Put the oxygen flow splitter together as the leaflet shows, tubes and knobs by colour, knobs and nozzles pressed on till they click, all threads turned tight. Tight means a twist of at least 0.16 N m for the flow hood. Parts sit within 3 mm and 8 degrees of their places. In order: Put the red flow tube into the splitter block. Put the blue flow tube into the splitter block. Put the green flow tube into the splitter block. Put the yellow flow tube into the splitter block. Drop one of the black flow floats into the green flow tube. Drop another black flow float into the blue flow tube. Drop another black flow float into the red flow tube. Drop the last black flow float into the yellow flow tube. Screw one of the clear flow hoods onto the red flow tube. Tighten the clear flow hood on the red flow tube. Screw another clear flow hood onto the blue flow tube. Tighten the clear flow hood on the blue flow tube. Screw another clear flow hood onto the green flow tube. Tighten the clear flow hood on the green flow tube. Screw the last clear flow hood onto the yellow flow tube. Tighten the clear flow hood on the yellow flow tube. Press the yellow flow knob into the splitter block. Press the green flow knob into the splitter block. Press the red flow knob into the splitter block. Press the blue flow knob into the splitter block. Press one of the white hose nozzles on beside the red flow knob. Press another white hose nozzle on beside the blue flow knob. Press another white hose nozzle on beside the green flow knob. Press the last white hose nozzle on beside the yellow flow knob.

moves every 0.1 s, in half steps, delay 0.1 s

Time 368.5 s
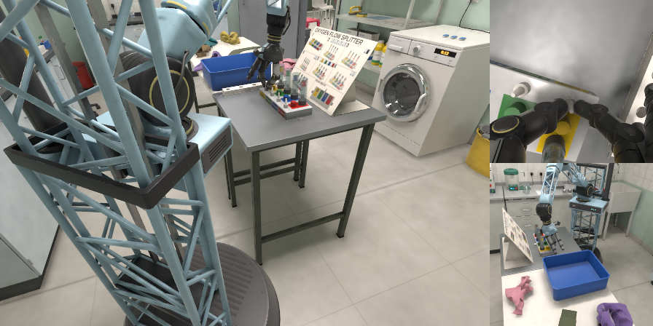C537 R518610541482598495444494582006t500483675i530602674m500513677r470597676e509474453

R500502500t500499500m500501500r500502499
R498490500t500494500i500505497m500507500r500507496
R498472500t500496501i500510494m500505500r500512493
R491444497t500494501i500511492m500507500r500513492
R485424494501500496500t500492501i500508494m500507501r500515490
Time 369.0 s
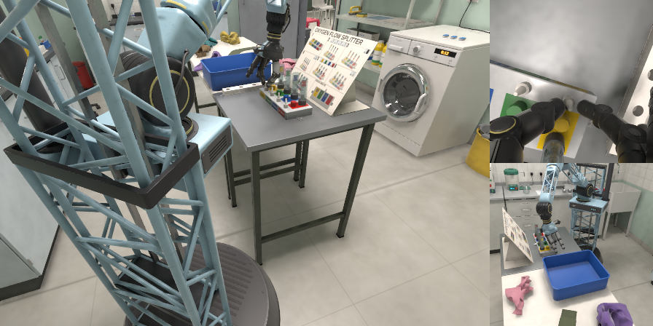C537 R517603540482598495443494582018t500478675i530610669m500520678r470609669e508471451

R470412489501500492500t500490500i500513490m500509500r500514490
R455410485502500489500t500488500m500511500r500511491
R445412483502500488500t500487500m500512500r500507494
R440414479502498488500t500491500i500505495r500504496
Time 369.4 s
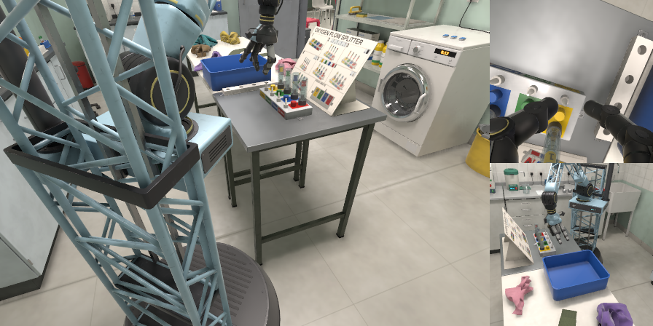C537 R508585537490599498443496582044t500465676i530621660m500532678r470622659e497457443

R438420480502498486500t500496500i500504496r500503497
R442428481502500486500t500499500
R455446485502500489500i500503497
R468464491501500494500
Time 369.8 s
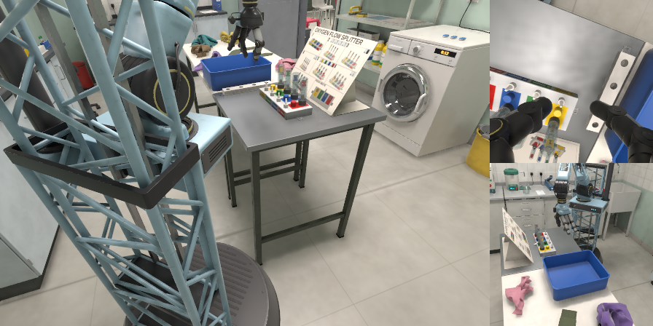C537 R498571534499600500443499582049t500462676i530619662m500535678r470624657e484446435

R483482495
Ri500503497
R498498498i500506495
R500500500500500500500
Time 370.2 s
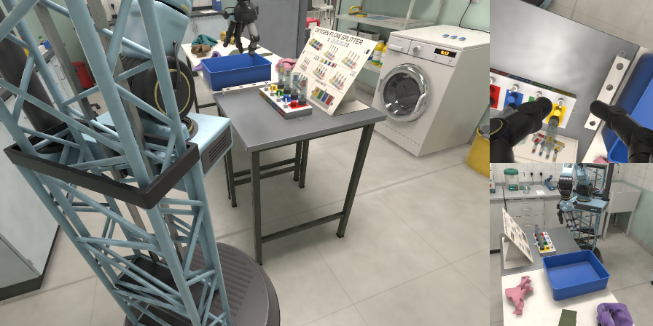C537 R496570533500600500443500582049t500462676i530618662m500535678r470624657e482445433

Ri500507493
Ri500503497
R502500500i500502498
hold
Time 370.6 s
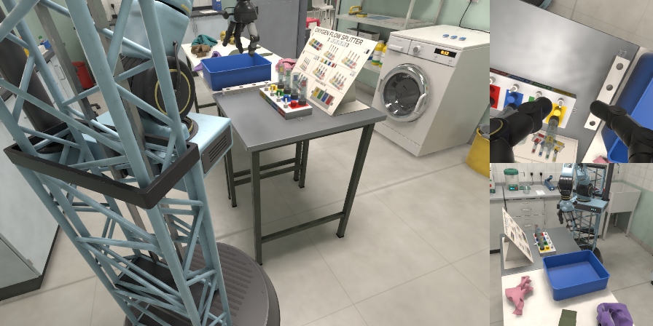C537 R496570533500600500443500582049t500462676i530622660m500535678r470624657e482444433

Ri500505496
hold
Ri500502498
hold
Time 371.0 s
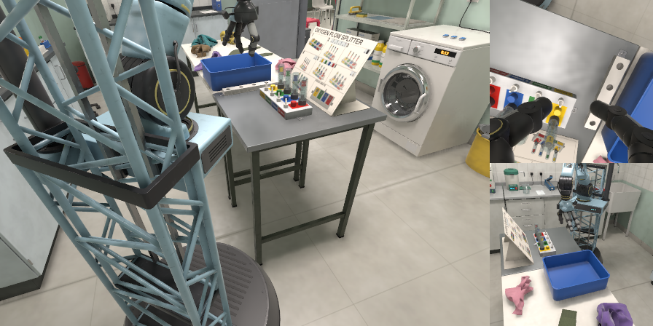C537 R496570533500600500443500582049t500462676i530625656m500535678r470624657e482444433

hold
hold
hold
hold
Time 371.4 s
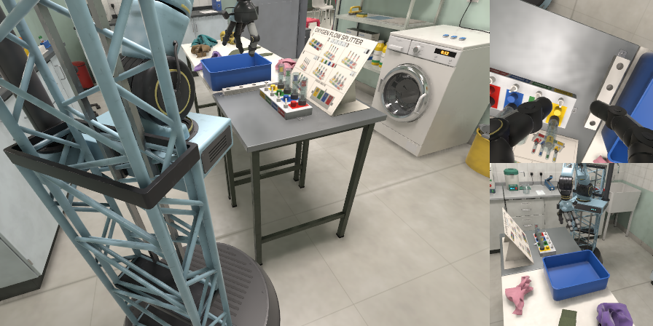C537 R496570533500600500443500582049t500462676i530625656m500535678r470624657e482444433

hold
hold
hold
hold
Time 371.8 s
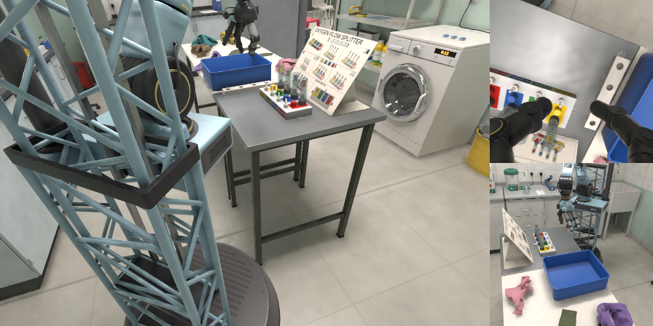C537 R496570533500600500443500582049t500462676i530625656m500535678r470624657e482444433

done
